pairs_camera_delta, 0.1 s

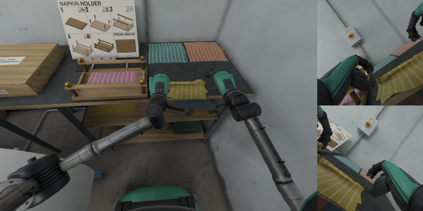R 226 -111 579, -14 -16 98, -12 -98 -18, 27, tips 15 26 124, 24 67 125, 6 67 125, -10 40 66, -22 39 59. L 24 -99 566, 5 -17 98, -4 98 17, 26, tips 15 -26 125, 24 -67 125, 6 -67 125, -10 -40 66, -22 -40 60. Base. Head -4 44. Camera 468, 1 -61 -79

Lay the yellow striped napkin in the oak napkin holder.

R: position x=+0 y=+1 z=-6 rotation rx=+0.7 ry=-0.1 rz=+0.1 grip=-1 thumb thumb_x=+0 thumb_y=+0 thumb_z=+1 index index_x=+0 index_y=-1 index_z=+0 middle middle_x=+0 middle_y=+0 middle_z=+0 ring ring_x=+0 ring_y=+0 ring_z=+0 little little_x=+1 little_y=+1 little_z=+0 | L: position x=+0 y=+2 z=-6 rotation rx=+0.6 ry=+0.0 rz=+0.0 grip=-1 thumb thumb_x=+0 thumb_y=+0 thumb_z=+0 index index_x=+0 index_y=+0 index_z=+0 middle middle_x=+1 middle_y=-1 middle_z=+0 ring ring_x=+0 ring_y=-1 ring_z=+0 little little_x=+0 little_y=+0 little_z=+0
